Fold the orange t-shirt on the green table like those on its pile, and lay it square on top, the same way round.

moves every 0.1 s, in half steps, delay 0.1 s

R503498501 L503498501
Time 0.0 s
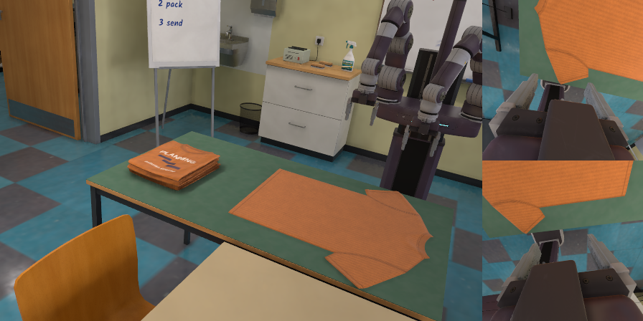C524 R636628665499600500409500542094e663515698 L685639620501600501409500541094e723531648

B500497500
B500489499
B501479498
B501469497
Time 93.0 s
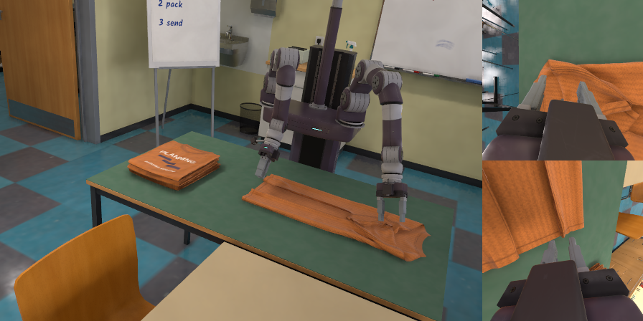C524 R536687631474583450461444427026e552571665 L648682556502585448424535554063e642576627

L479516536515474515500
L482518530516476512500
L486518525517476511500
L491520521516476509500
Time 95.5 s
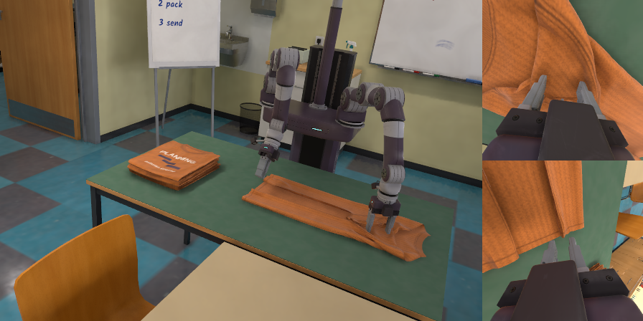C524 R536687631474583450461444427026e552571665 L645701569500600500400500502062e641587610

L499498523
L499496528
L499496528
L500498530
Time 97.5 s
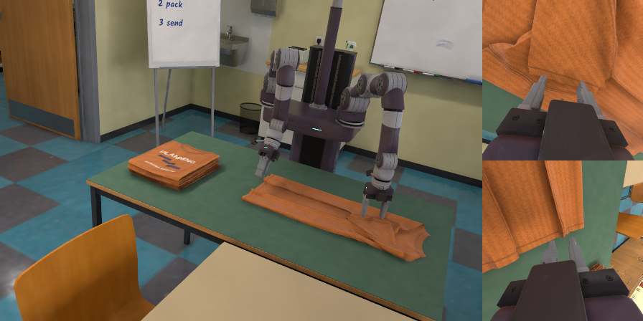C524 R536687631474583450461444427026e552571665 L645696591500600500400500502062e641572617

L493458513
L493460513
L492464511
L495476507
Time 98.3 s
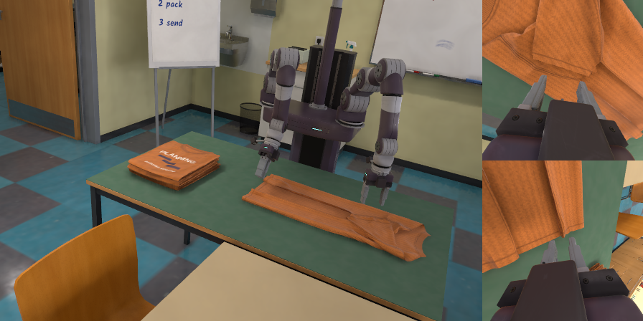C524 R536687631474583450461444427026e552571665 L643685593500600500400500502062e640564622

hold
R495496496497504495510 L494496510500500500474
R494494489495510491500 L487496518500502500500
R492494486494512489500 L481496524498504501500
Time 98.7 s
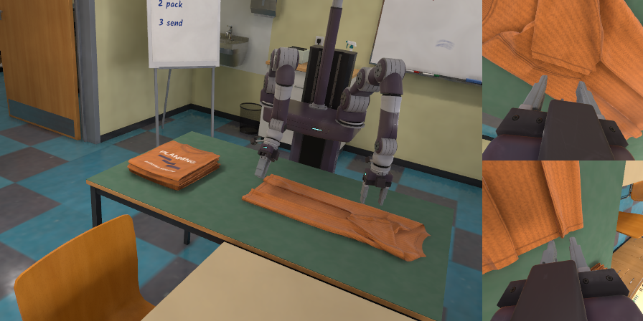C524 R536687630474583450458444429036e551570665 L642685595500600500400500502044e640564623

R491494484492512486500 L479496529500504500500
R493494483492512481500 L476496531500504500500
R493494483491512480500 L471496534500506500500
R493494483493514479500 L465496537500506500500
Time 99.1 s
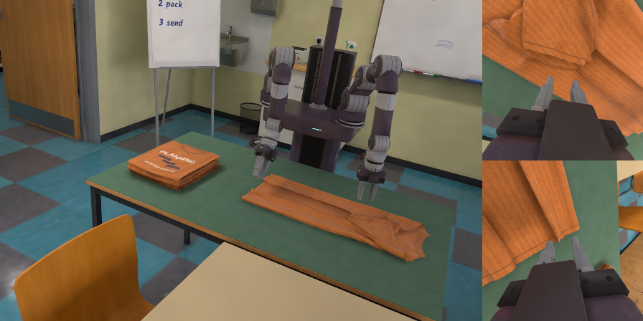C524 R534686626479583448445446436036e547570666 L637685601500600500400500505036e637562624

R494496485498514476500 L460496540500506500500
R496496484500516475500 L456496544500506500500
R494496485503516476500 L452496546500508500500
R494498485507518478500 L446496547501508502500
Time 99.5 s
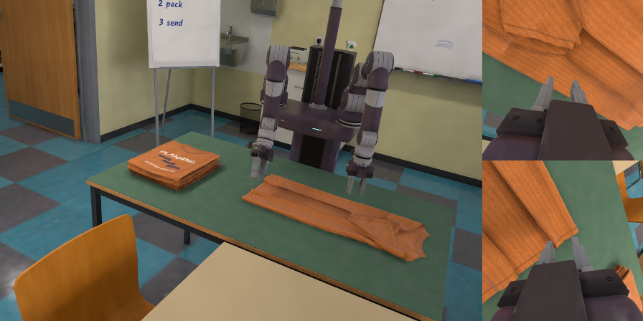C524 R533685622489585449428458445036e541568667 L627684611501600499401501511036e628559628

R491498484508520482500 L439496551501508502500
R492498486509522484500 L435498553500508500500
R492498486510524485500 L432498555500508500500
R495500487509524486500 L427498555500508500500
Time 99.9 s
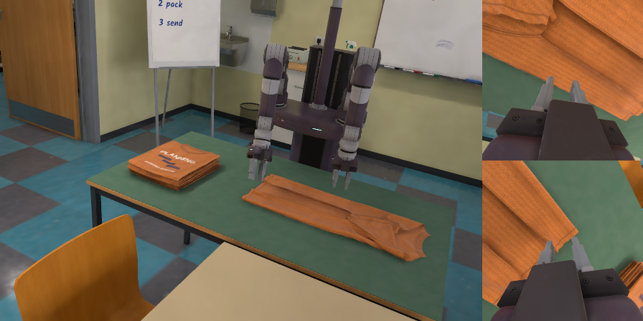C524 R531686618493590457415472456036e539568666 L613684622500600499401500517036e616557632

R495500487509524488500 L425498554500508500500
R493500488509524488500 L422498553502510499500
R494502489509526488500 L421498552500510500500
R495504491512526489500 L420498550501508502500
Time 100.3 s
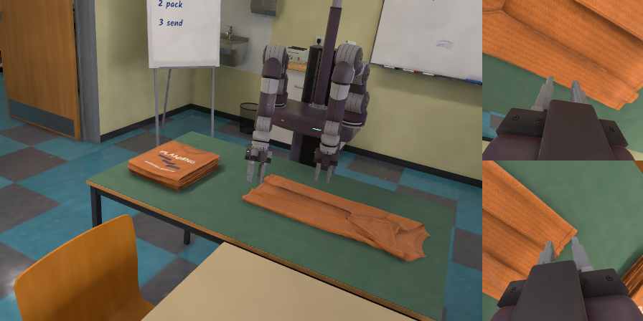C524 R530686615494593465406483472036e539569665 L597685634501600499403501524036e600558639

R497502490512526489500 L421498547501508502500
R500504491510526490500 L422500544501510502500
R499504489509526491500 L422500542501510502500
R498506492510526493500 L426500540501508502500
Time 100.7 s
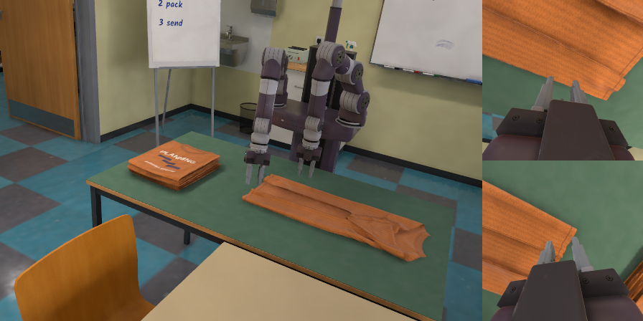C524 R529687612496596474401493491036e538572663 L582686645500600499405501530036e587559650

R498506496510524493500 L430502535501508502500
R500504496510524493500 L436504532503508501500
R500506496510524493500 L439504530502508499500
R501506497511524494500 L445504525500508500500
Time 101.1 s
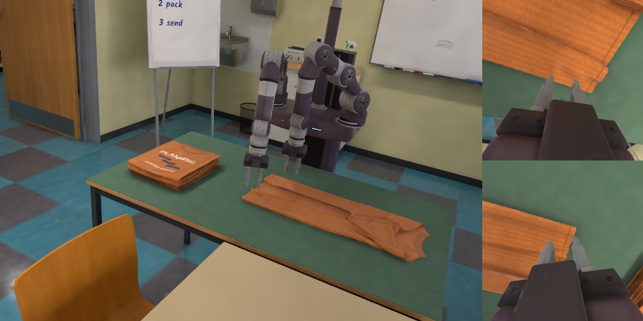C524 R529689611497598482400499509036e537575661 L569688652500600500407500536036e577562657

R500506500511524494500 L451504522498508501500
R500506500509522495500 L459506520498508501500
R500506500509522495500 L467508518497506499500
R502506499510520497500 L473510517500506500500
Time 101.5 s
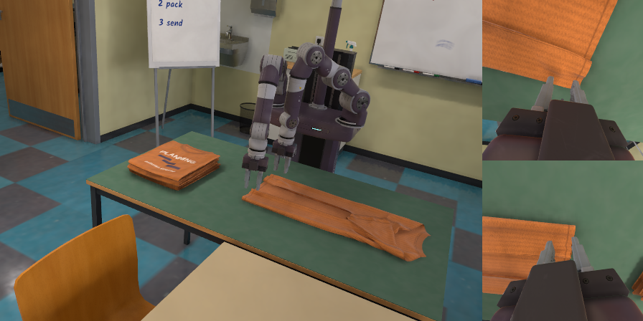C524 R528691611499600491404502527036e537579659 L560690657500600499409501541036e572564662

R502504499508518498500 L479510516500506500500
R501506502508518498500 L485510510500506500500
R501504502506518499500 L489508508
R502504504506516499500 L490508507499504503500
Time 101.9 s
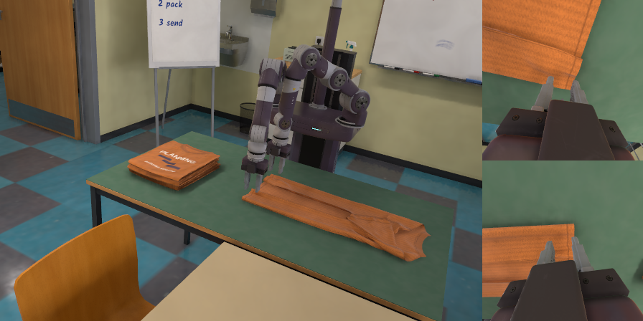C524 R528692611500600496408501539036e537581657 L556692659501600500411501545036e570566664

R502504504506514499500 L494506506
L497504504500502500500
Le512504501
R503498501500500500500
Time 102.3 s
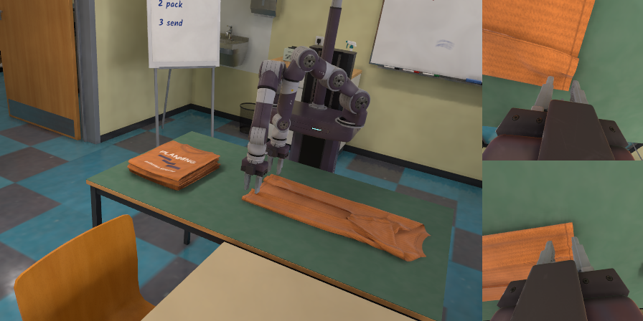C524 R528693611500600500411500546036e537583657 L555694660500600500411501546036e569568665

hold
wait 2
L502498499
R502498499 L502500499
L503500501
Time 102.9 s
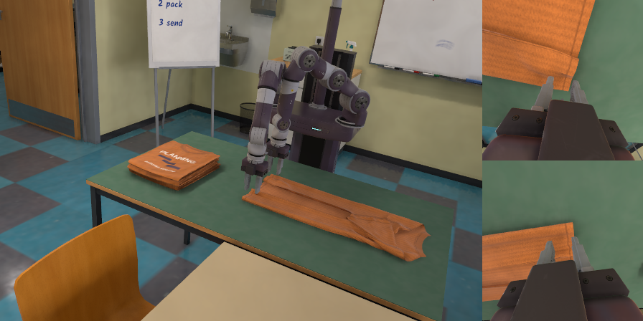C524 R529693611500600500411500546036e537584656 L555694659500600500411500546036e569568665

R503498501
hold
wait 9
R501504502 L503504501
R501510502 L503510501
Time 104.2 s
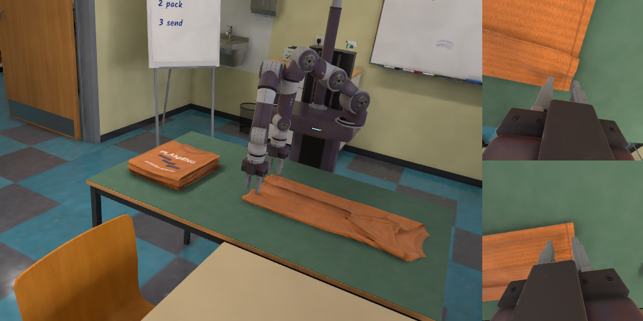C524 R529693611500600500411500546036e537584656 L555694659500600500411500546036e569568665

R499516503 L503516501
R501520502 L505520502
R502522499 L509524504
R504520498498500501500 L509524504
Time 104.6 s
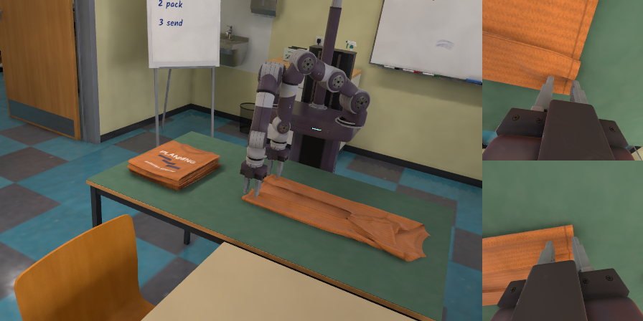C524 R528698611500600500411500546036e536587656 L555697659500600499411500546036e568571664

R503492501500500500500 L501494502500500500500
hold
hold
hold
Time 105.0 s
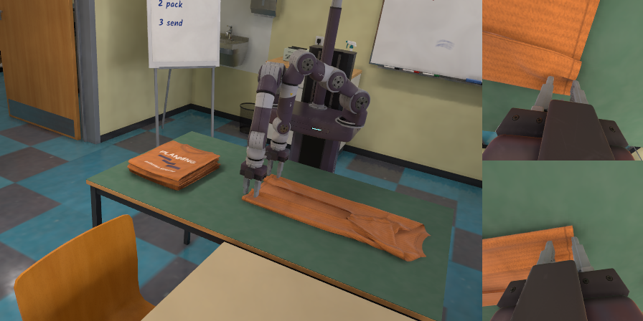C524 R528698611501600500412500547036e536587655 L555697659500600500411500546036e567571664

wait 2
R502502504 L500500500
R502504504 L500502500
R503506501 L500502500
R503506501 L501504502
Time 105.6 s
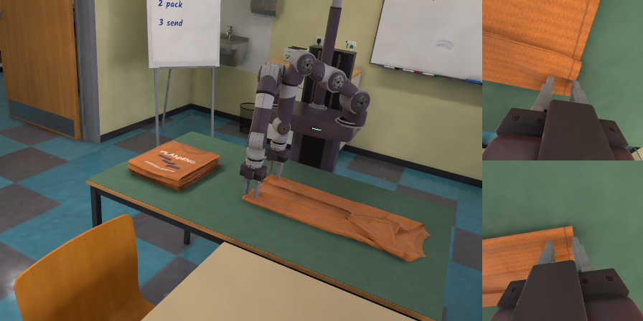C524 R528699611501600500412500547036e536588655 L555698659500600500411500546036e567572664

R504506503 L498502501
R504504503 L498502501
R504504503 L498502501
R505506502 L498504501
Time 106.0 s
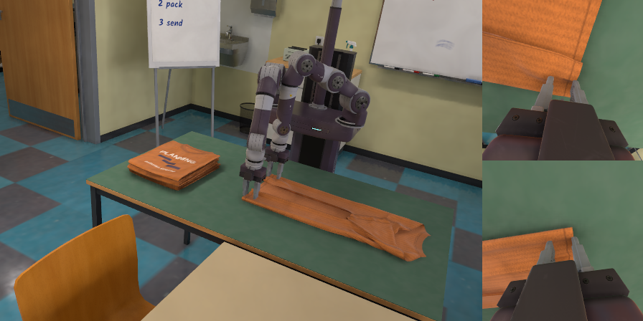C524 R528700612501600501412500547036e536589655 L555699659500600500411500546036e567573663

R504506500 L499504503
R501498502500500500500 L501498502
hold
R501496502500500500500 L501498502
L501498502500500500500
hold
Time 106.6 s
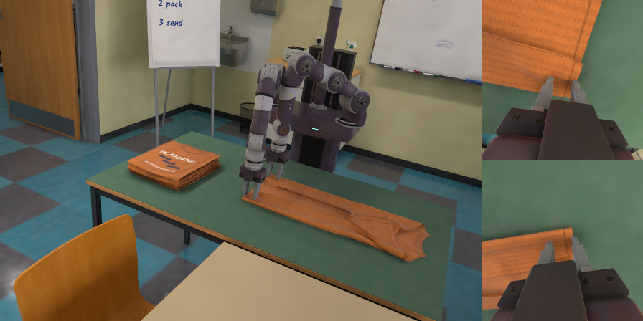C524 R527701612501600501412500547036e536589655 L555699659500600500411500546036e567573663

hold
hold
L503500501
B500498502
R500498500500502500500 L504498500500502500500 B500496505
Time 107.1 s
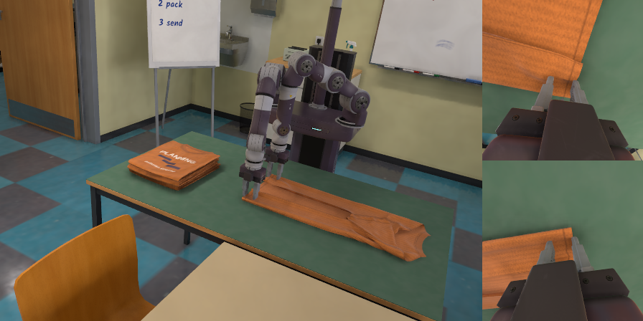C524 R528700612501600501412500547036e536589655 L556699659500600500411500546036e566573663

L504498500500504500500 B499495507
R499500503500504500500 L504498498500504500500 B499493508
R500498504 L506498499500504500500 B499491510
R499498503498506501500 L506498499500504500500 B500490512
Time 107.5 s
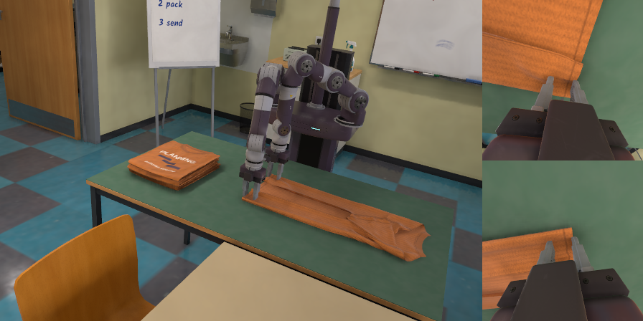C524 R528701612501600501412500547036e535589655 L556699659500600500411500546036e566573663

R497498504498506501500 L508500498500506500500 B500489514
R499498503500506500500 L509500495500506500500 B499488515
R499498503500506500500 L510498497500506500500 B499486516
R497498504500506500500 L510498497498508501500 B499485518
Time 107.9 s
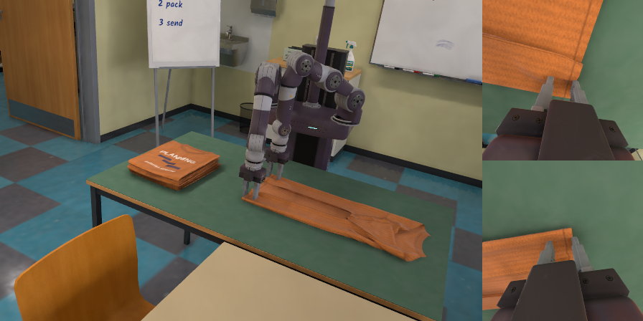C524 R527701611500600500412500547036e533589655 L555699659500600500411500546036e564573663

R496498505500508500500 L510498497498508501500 B499485519
R497498504500508500500 L510498497500508500500 B499485519
R499498503500508500500 L512500496499508498500 B499484519
R500498504500508500500 L511500494499506498500 B498484519
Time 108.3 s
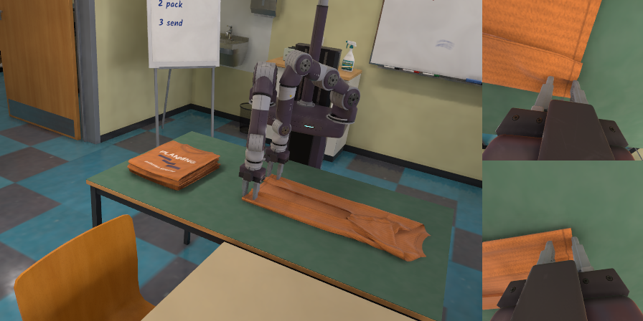C524 R527701611501600500412500547036e530589655 L555699659500600500411500546036e563573663

R498498505500508500500 L511498494500506500500e508500494 B498484520
R497498504500508500500 L512498496498508501500 B499484520
R497498504500508500500 L510498497498508501500 B499484519
R496498502500506500500 L509498495499508498500 B499485518
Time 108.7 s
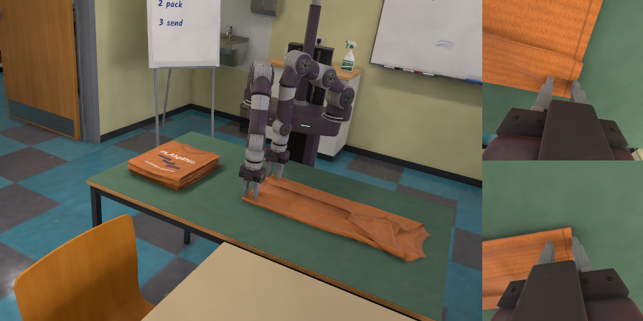C524 R527700612501600500412501547036e528588655 L555699659499600500411500546036e562572664

R497498504500506500500 L510498497499506498500 B499486517
R499498503500506500500 L510498497498506501500 B499487516
R499498503500506500500 L510500497498506501500 B499488515
R499498503501506502500 L508500498499506498500 B499489513
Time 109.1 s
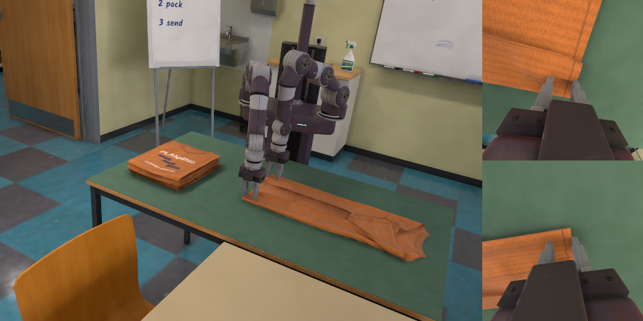C524 R527701612501600501412501547036e526588655 L555699659499600500411499546036e562572664

R499498503 L506498499 B499490511
R499498503500504500500 L505498497499504498500 B500492510
Le507500501 B500494508
R501498502498502501500 L504498500498502501500 B500495506
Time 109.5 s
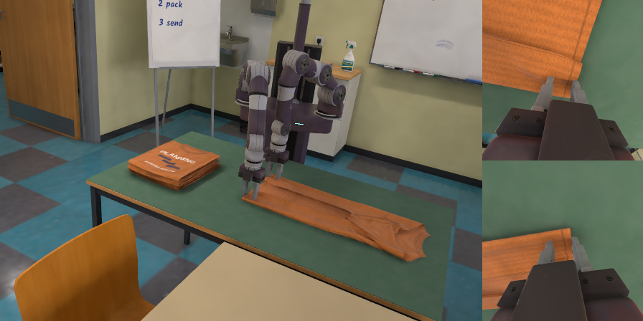C524 R527700612501600501412500547036e525588654 L555699659500600500411500546036e561572664

Le506502503 B500496504
L503498501
Le504504503
Le502502504
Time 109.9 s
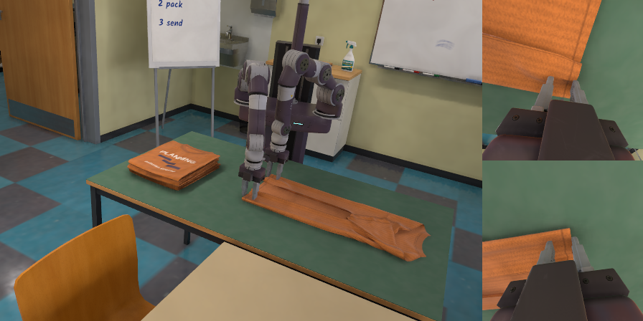C524 R527700612500600500412500547036e524588654 L555699659500600500411500546036e561572664

Le502502504
Le502502504
Le502502504
Le502502504
Le502502504
Le502502504
Le502502504
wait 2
R503498501 L502502504
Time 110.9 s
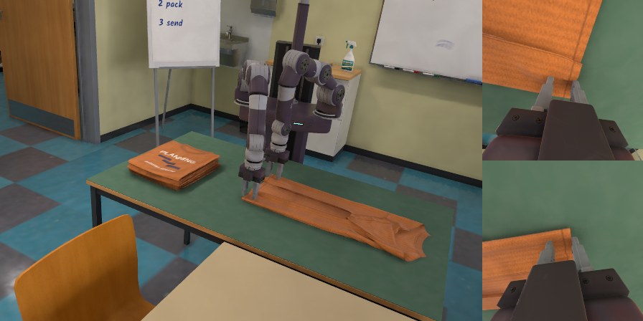C524 R527700612500600500412500547036e524588654 L555699659500600500411500546036e561572664

R504500500 L506504506
R506502499 L506506506
R506502499 L506508506500502500500
R504504500 L505508504
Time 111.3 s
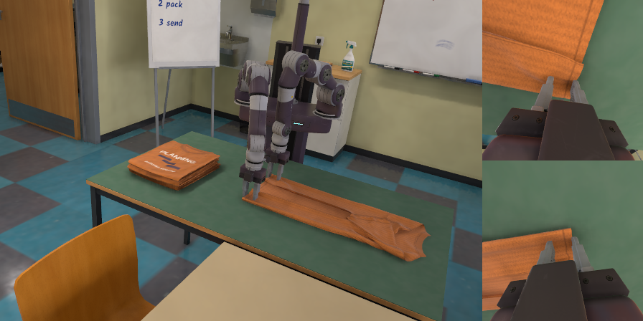C524 R528701611500600500412500547036e525588654 L556701660500600500411500546036e561573664

R501504502 L502506504
R501502502 L501504502
hold
hold
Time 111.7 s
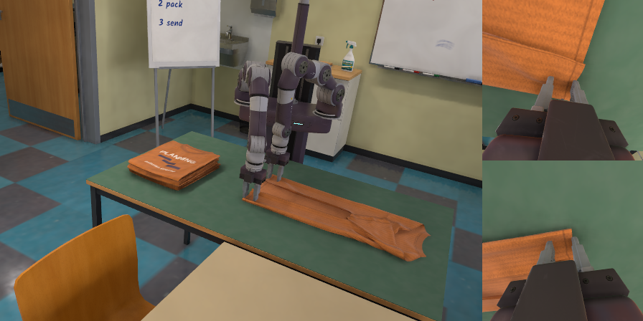C524 R528702611500600500412500547036e525589654 L556702660500600500411500546036e560575664

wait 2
R501500502 L501500502
R501502502 L501502502
R501504502 L501504502
R501506502
R501506502 L501502502
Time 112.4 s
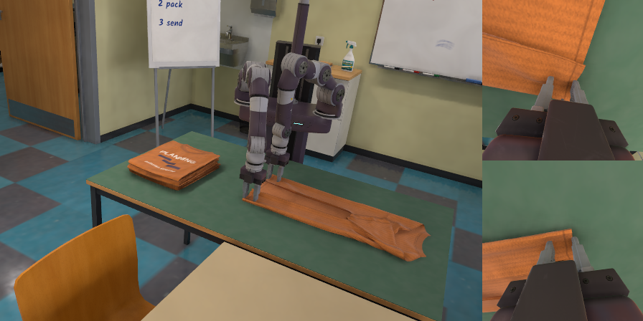C524 R528703611500600500412500547036e525590654 L556703660500600500411500546036e560575664

hold
L501502502
hold
L501504502
hold
R501502502 L503502501
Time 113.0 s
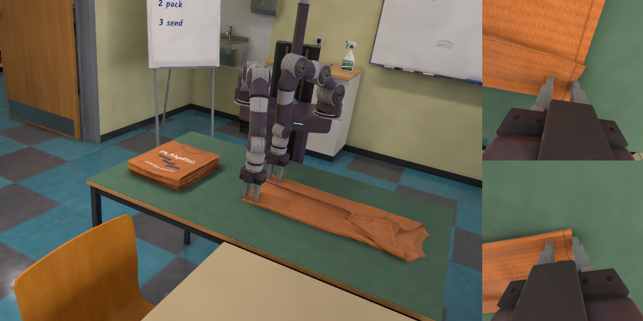C524 R528703611500600500412500547036e525590654 L556703660500600500411500546036e560576663

hold
R501504502 L501502502
hold
hold
R501504502500500500492 L503502501499500498493
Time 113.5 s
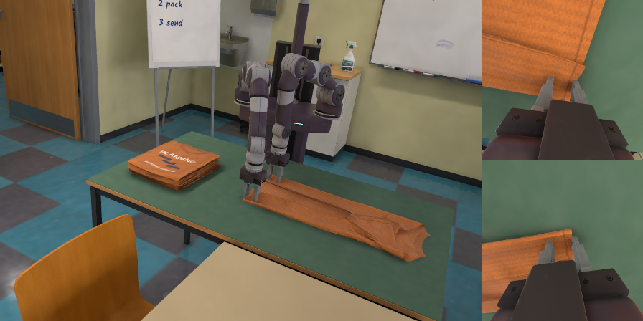C524 R528703611500600500412500547036e525590654 L556703660500600500411500546036e560576663

R503504501
R504504500500500500490 L504502500500500500490
R506502499500500500494 L506502499
R506504499500500500496 L508504498502500499492
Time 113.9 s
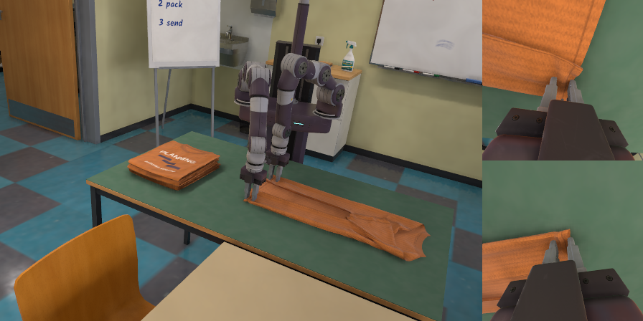C524 R528703611500600500412500547021e525590654 L556703660500600499411500546024e560576663

R506504499 L508504498
R507504501500500500493 L508502498500500500494
R509504500 L508502498
R509506500500500500494 L508504498500500500495
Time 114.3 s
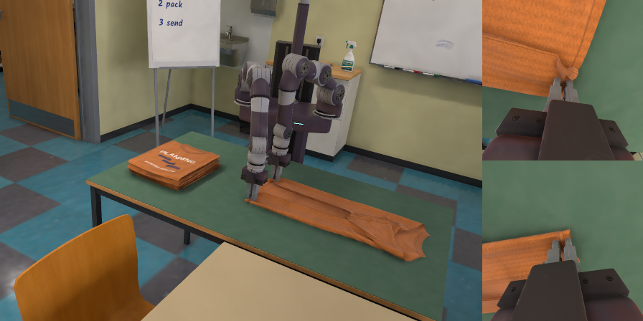C524 R530702610500600500412500547011e526591654 L557703659500600500411500546011e561576662

R506504499500500500494 L508502498500500500495
R506504499 L508502498
L506504499
hold
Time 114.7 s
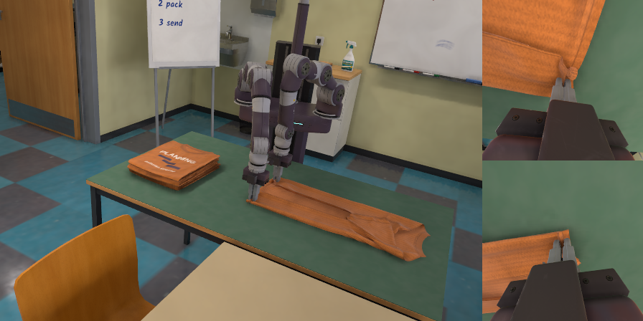C524 R531702609500600500412500547007e527591653 L559703658499600500411500547004e562576661

hold
R502506504
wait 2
R502498504 L503496501
R502492504 L503488501
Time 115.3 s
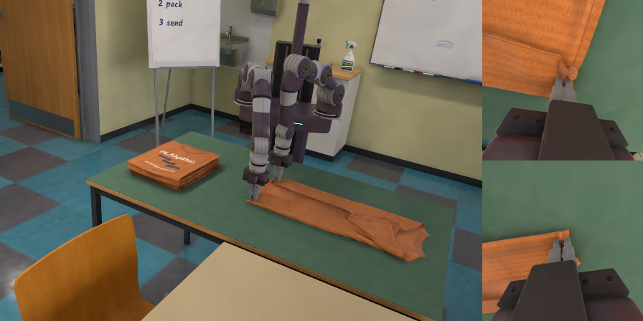C524 R531702609500600500412500547007e527591653 L559703658499600500411500546004e562576661

R501484502 L501482502
R501476502 L501476502
R501470502500500500500 L501472502
R501470502 L499472503502500499500
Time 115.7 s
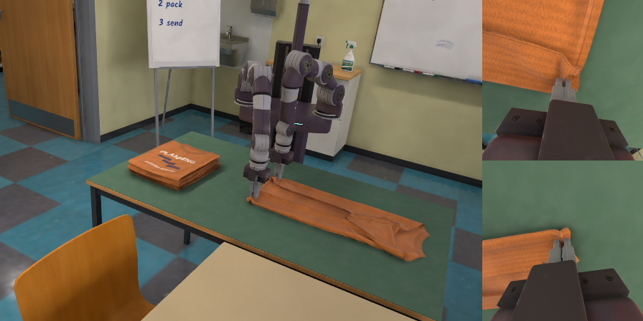C524 R531698610500600500412500547006e527587655 L559698658500600500411500546004e564571663

R500470500 L501472502
R501472502 L501472502
R501472502 L500472500499500498500
R499476503 L501474502
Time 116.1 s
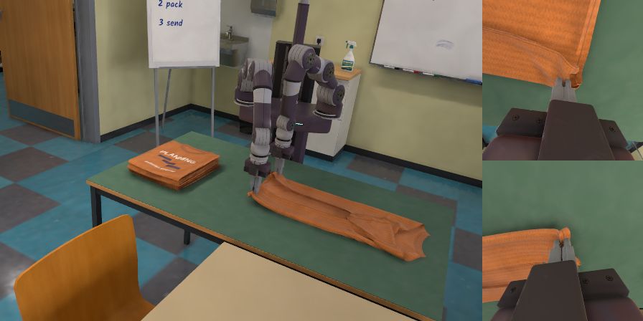C524 R531692609500600500412500547006e527583656 L559693658500600500411500546004e566567665

R501478502502500499500 L501480502
R501482502 L501484502
L501490502500500500500
hold
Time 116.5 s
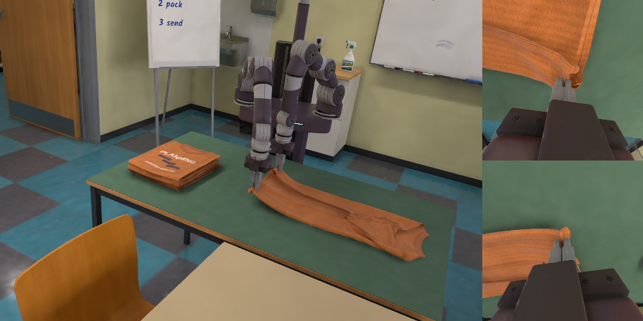C524 R531688609500600501412500547006e527580657 L559688658501600500411501547004e568562667

hold
hold
hold
R501488502 L499490503
R499478503 L499480503
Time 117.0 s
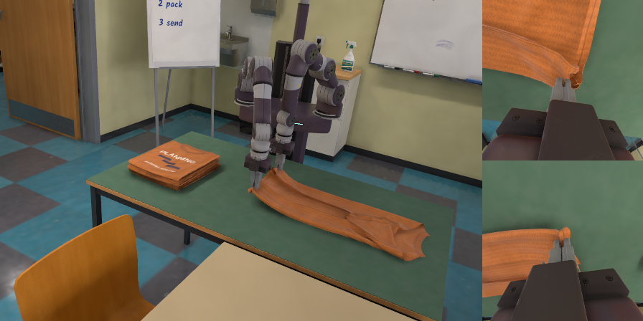C524 R531688609500600501412500547006e527580657 L559688658501600500411501546004e568562667

R499470503 L501472502
R499468503 L501468502
R501464502 L499464503
R499460503 L498460501
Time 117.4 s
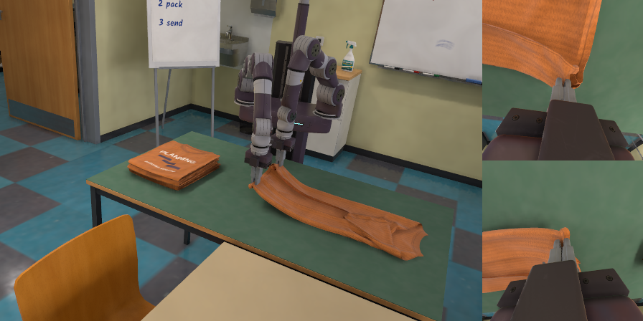C524 R531682610500600500412500547006e526575659 L559682658501600500411501546004e571556671

R499456503500500500490 L499458503
R499456503 L499456503
R499454503 L498456501
R498454501 L499456503
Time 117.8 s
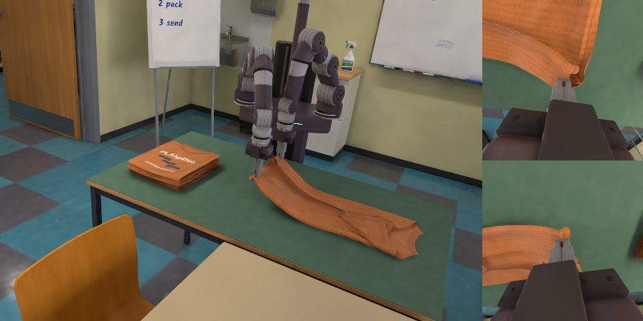C524 R531674610501600500412500547005e526570662 L559674658501600500412500547004e575550675

R499454503 L499454503
R499454503 L498454501
R499458503 L499458503
R499460503 L499460503
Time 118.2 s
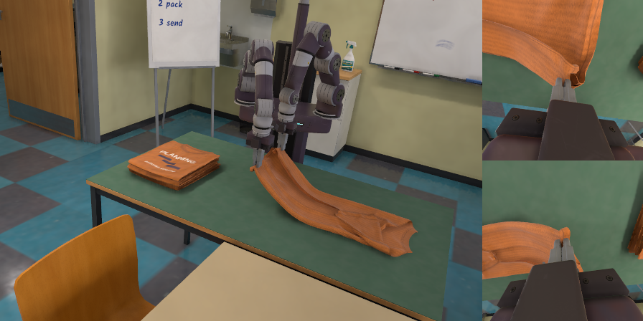C524 R531663610501600500412500547005e525563666 L558663659500600500411500547004e582543682

R499464503498500501500 L498464501501500502500
R499466503 L500466500
R501470502 L501470502
R500474500 L499476503
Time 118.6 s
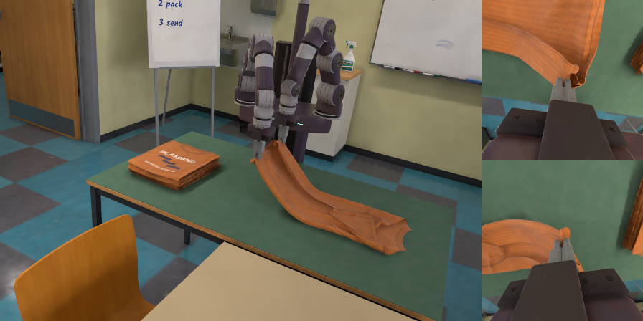C524 R530656610500600499412500547005e525560668 L558656659500600500411499547004e585540685

L499488503
hold
R501498502
L501498502
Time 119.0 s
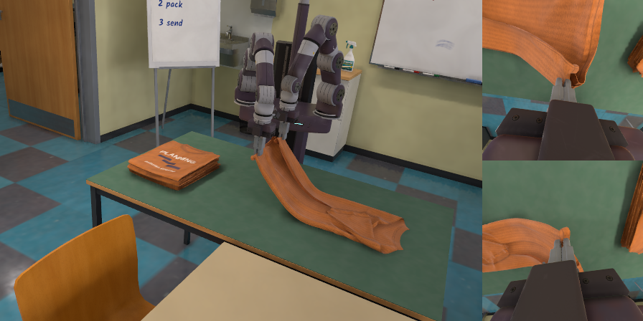C524 R530653610500600500412500547005e525559669 L558653659500600501411500547004e587538686

hold
hold
hold
R501500502 L501500502
R506506499 L506506499
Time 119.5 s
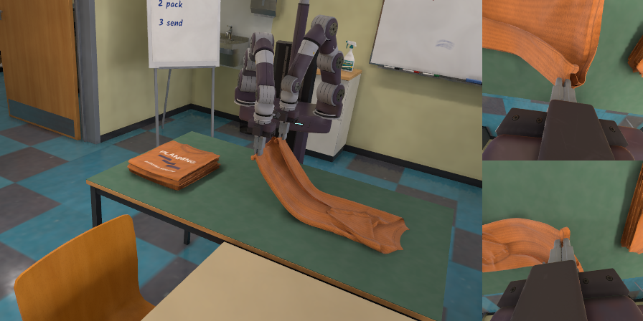C524 R530653610500600500412500547005e525559669 L558653659500600501411500547004e587538687

R513512495 L513514495
R517518493501498502500 L519518492
R519518492 L520518491
R519518492500500500500 L519518492497500499500
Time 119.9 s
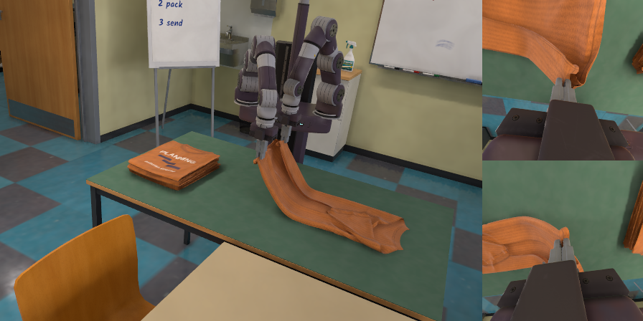C524 R533656609499600500411499546005e526561667 L561656657500600501411499546004e587539684

R517514493 L516516496
R497506504 L509508500
hold
R501498502
